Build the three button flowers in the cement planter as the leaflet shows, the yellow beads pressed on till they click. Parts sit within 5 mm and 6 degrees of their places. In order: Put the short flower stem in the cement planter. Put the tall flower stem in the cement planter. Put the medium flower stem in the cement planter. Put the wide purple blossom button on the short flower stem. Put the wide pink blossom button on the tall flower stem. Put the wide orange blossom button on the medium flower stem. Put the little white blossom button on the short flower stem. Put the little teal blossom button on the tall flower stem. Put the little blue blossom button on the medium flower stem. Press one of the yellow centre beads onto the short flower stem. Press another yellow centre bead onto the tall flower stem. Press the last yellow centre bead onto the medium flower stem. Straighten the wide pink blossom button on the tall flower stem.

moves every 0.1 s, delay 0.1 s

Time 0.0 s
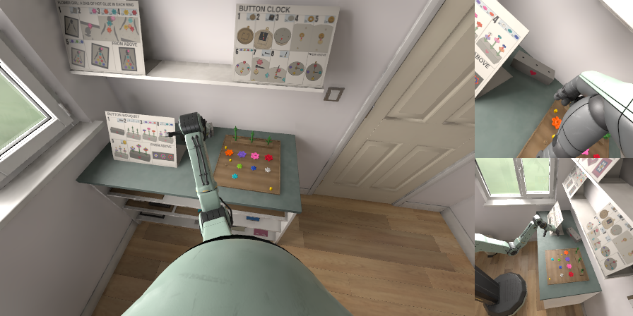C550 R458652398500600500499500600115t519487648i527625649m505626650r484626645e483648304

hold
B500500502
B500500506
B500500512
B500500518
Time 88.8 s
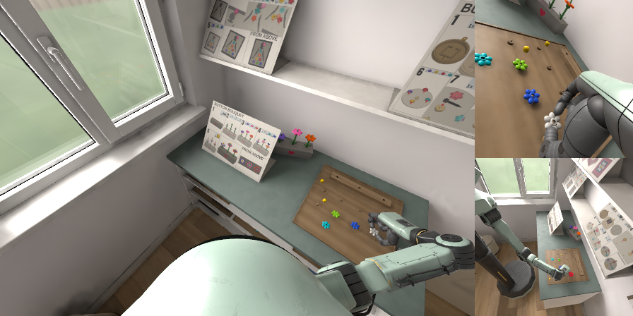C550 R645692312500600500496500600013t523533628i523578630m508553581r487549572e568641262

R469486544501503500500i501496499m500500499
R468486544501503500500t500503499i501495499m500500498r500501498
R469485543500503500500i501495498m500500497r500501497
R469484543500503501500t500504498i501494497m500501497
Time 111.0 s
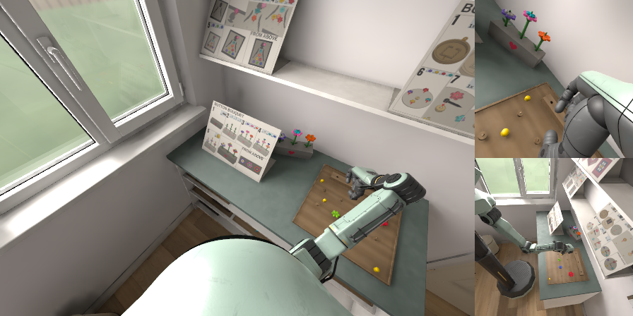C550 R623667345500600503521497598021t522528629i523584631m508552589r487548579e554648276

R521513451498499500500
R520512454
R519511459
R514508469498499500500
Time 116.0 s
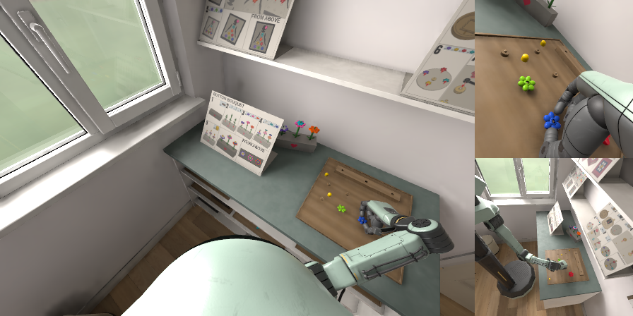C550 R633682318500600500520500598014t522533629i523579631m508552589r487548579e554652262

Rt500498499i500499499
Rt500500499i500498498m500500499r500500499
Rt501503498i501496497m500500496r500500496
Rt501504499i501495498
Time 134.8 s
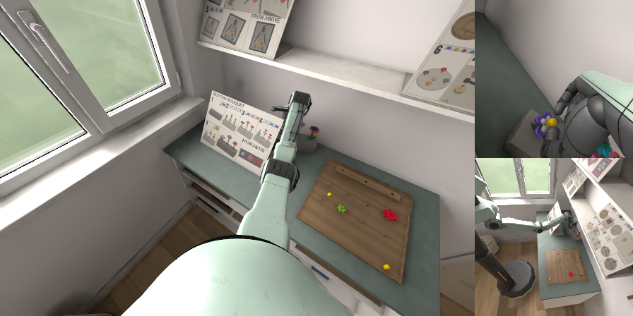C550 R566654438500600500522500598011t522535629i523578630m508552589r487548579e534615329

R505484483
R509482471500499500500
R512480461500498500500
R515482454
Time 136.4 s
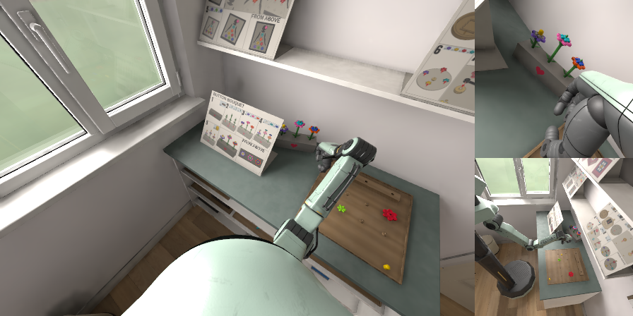C550 R597660372500600501511499599011t522535629i523578630m508552589r487548580e546647289

R526525460500498500500
R524522463
R521518468500499500500
R516514476499499500500
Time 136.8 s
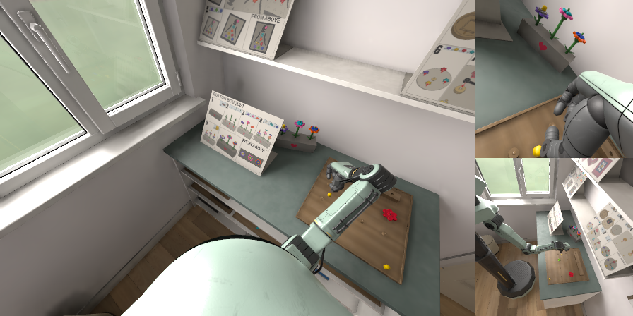C550 R608671355500600501508499600011t522535629i523578630m508552589r487548580e548651279

R510509485
R504504493
hold
R500499500
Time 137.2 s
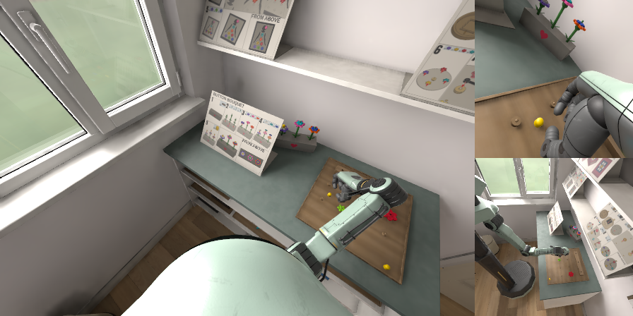C550 R613675348500600500507500600011t522535629i523578630m508552589r487548580e549652275

hold
R500500500
hold
R497502502
R493505504
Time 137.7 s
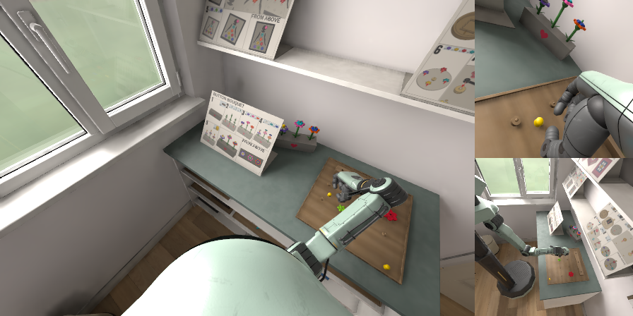C550 R613675348500600500507500600011t522535629i523578630m508552589r487548580e549652275

R491511504
R493516503
R496517502
R499514501
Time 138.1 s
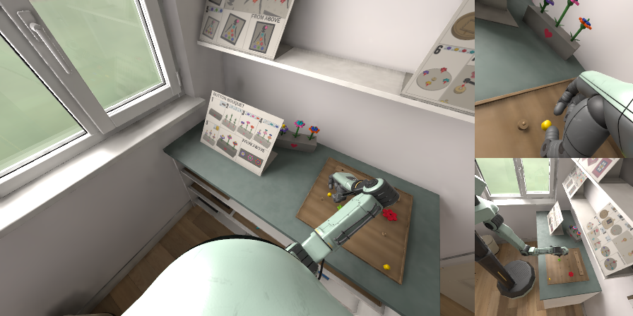C550 R610680349500600500507500600011t522535629i523578630m508552589r487548580e546653274

R500509500
hold
hold
R500500500
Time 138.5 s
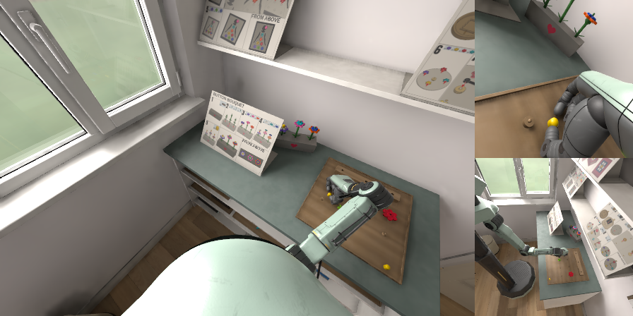C550 R609684350500600500507500600011t522535629i523578630m508552589r487548580e545654274

Rt500504500i500496500
hold
Rt500504500i500495500
Ri500495500
Ri500495500
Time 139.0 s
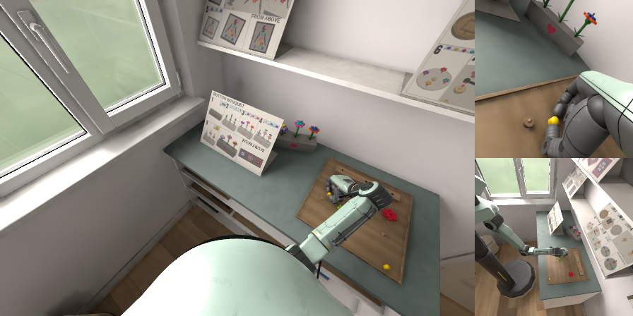C550 R609684350500600500507500600006t522538629i524574631m508552589r487548580e545654274

Rt500501500i501495500
Rt500499499i500499499
Rt501501498i501498498m500500498r500500498
Rt501504497i501496497m500500496r500500496
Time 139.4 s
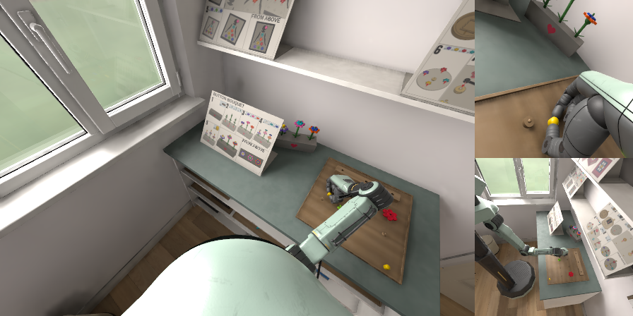C550 R609684350500600500507500600004t522538629i524570631m508552589r487548580e545654274

hold
R500497500t500506499i500495499m500500496r500500496
R500493500m500500496r500500497
R498489504m500500496r500500497
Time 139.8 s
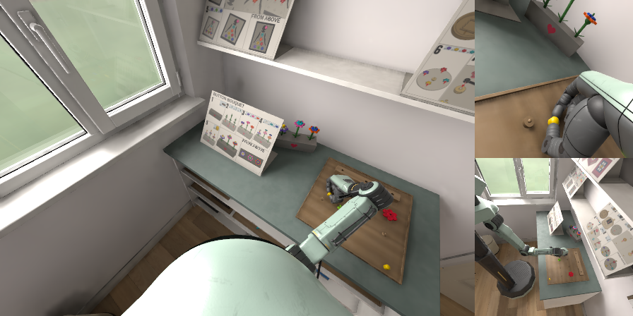C550 R609684350500600500507500600002t522539627i525570630m508552585r487549575e545654274

R496488510t501506498i501494497m500500496r500501497
R493485520501501500500m500500496r500501497
R490481530
R488477538502502499500m500501497r500501497
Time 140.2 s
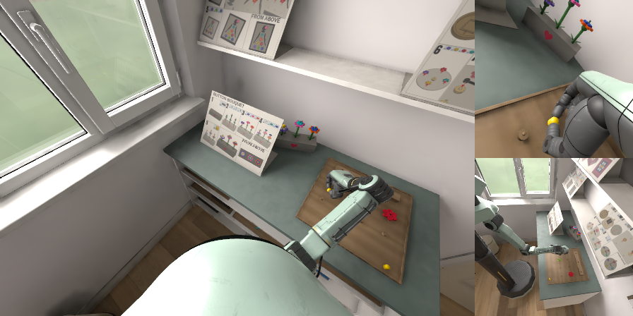C550 R608678354500600501508499600002t522540628i524570631m508552579r487549571e545653277

R486474543503502499500
R486473545504503500500
R486473545504503500500m500501499r500502499
R485474545504503499500
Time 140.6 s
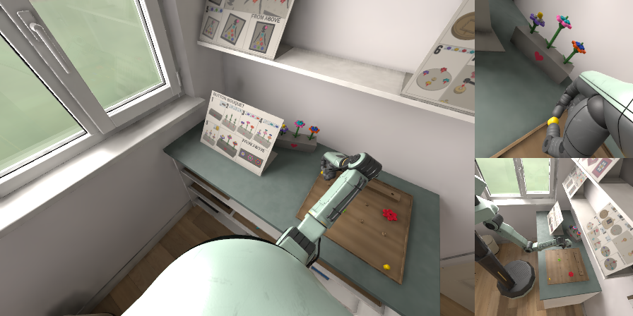C550 R602667373501600504512496599002t522540628i524570631m508553577r487550568e546648287

R485473545504503499500
R486474545504503499500
R487473545505504499500
R487473545505504499500
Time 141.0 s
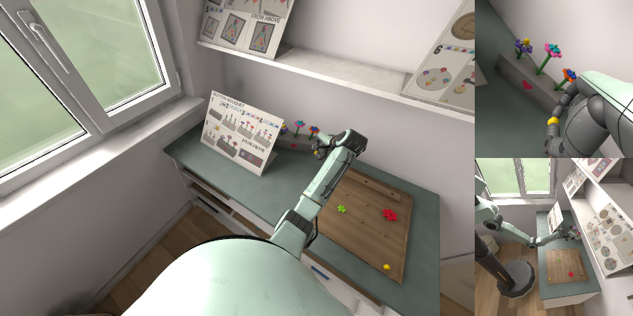C550 R596656393502600509516491598003t522540628i524570630m508554576r487552568e546641298

R487473545504503499500
R487473545504503499500
R487472545504503499500
R488473542503502499500
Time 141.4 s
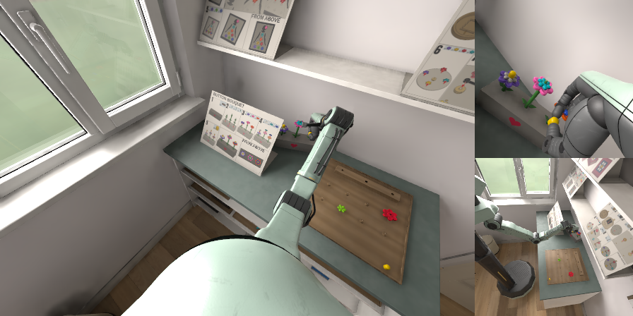C550 R590644413503599514521485597003t522540628i524570630m508554576r487552568e545631311

R489475539503502499500
R492481530
R494486521502501499500
R497492512
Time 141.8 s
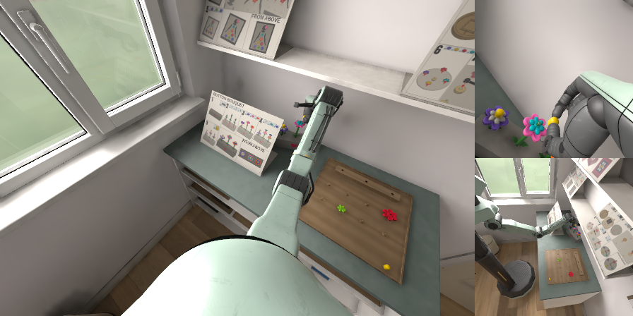C550 R585633430504598517524482596003t522540628i524570630m508554576r487552568e544619322

hold
hold
hold
hold
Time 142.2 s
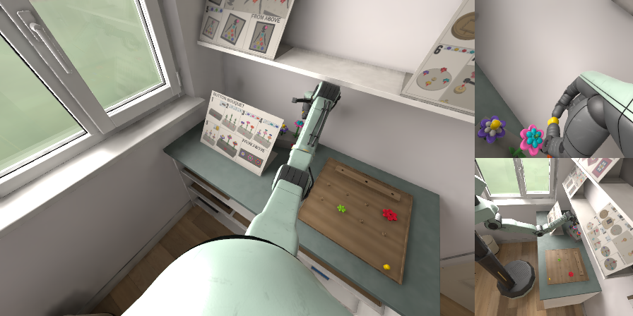C550 R585631433505598518524481595003t522540628i524570630m508554576r487552568e543617324

hold
R499502499499503501500
R499503499498506501500
R498504499497510502500
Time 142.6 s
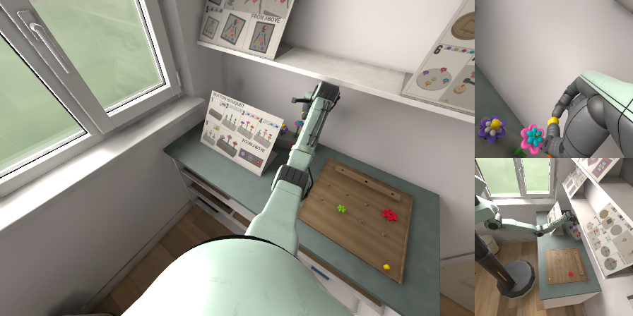C550 R584632433505598517527482595003t522540628i524570630m508554576r487552568e543617324

R497505499496514502500
R497506500495516502500
R498507500494517503500
R499507500494518503500
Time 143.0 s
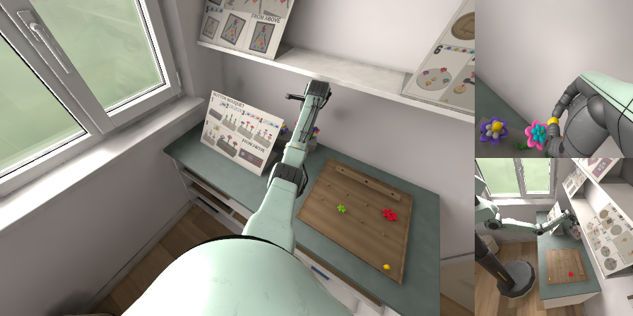C550 R584634432504599510547489588003t522540628i524570630m508554576r487552568e539616326

R500507500494517503500
R499506500495514502500
R499505501496511501500
R500508500498507501500
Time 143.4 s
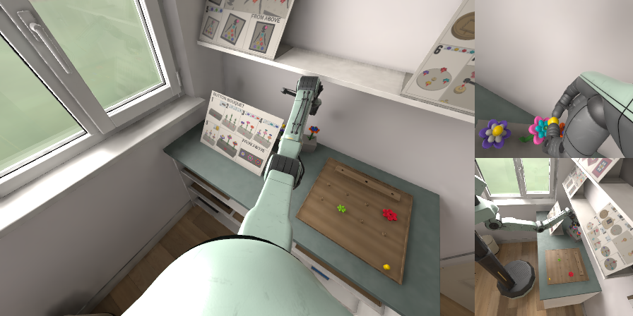C550 R583638432501600502567498574003t522540628i524570630m508554576r487552568e536611330

R500510500
R500508500
R500502500
hold
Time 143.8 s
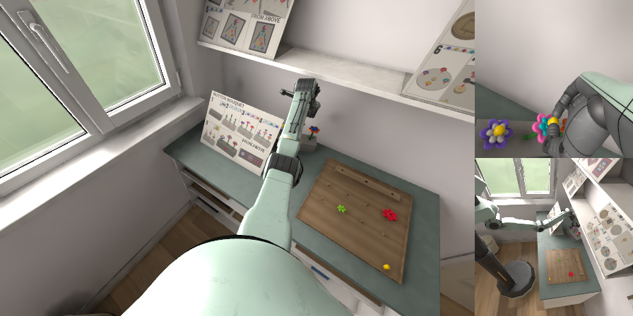C550 R583641432500600501570500572003t522540628i524570630m508554576r487552568e535610331

hold
hold
R500500500499500500500
R500502500
R500503500
